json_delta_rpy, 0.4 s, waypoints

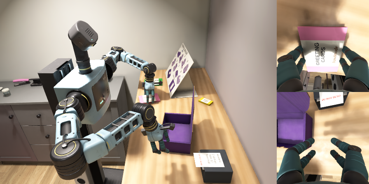R 447 -197 976, 31 17 -94, 3 -99 -17, 40, tips 19 -28 131, 19 28 131, -19 28 131, -19 -28 131. L 292 359 870, -8 -3 -100, 31 -95 0, 94, tips 18 54 131, 19 -56 132, -19 -56 132, -19 54 132. Base. Camera 526 -848 1643, -21 84 -51, 98 19 -9

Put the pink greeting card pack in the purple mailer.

{"right": {"position": {"x": -0.3, "y": 0.0, "z": 0.2}, "thumb": {"thumb_x": 0.0, "thumb_y": 0.1, "thumb_z": 0.0}, "index": {"index_x": 0.0, "index_y": 1.0, "index_z": -0.8}, "middle": {"middle_x": 0.0, "middle_y": 0.8, "middle_z": 0.2}, "ring": {"ring_x": 0.0, "ring_y": -0.1, "ring_z": -0.1}}, "left": {"position": {"x": 9.4, "y": -18.4, "z": 78.3}, "rotation": {"roll": -0.1, "pitch": -0.2, "yaw": -5.0}, "grip": 0.70, "thumb": {"thumb_x": 0.0, "thumb_y": -14.8, "thumb_z": 1.1}, "index": {"index_x": 0.0, "index_y": 23.3, "index_z": 1.6}, "middle": {"middle_x": 0.0, "middle_y": 23.6, "middle_z": 1.9}, "ring": {"ring_x": 0.0, "ring_y": -20.0, "ring_z": 1.8}}}
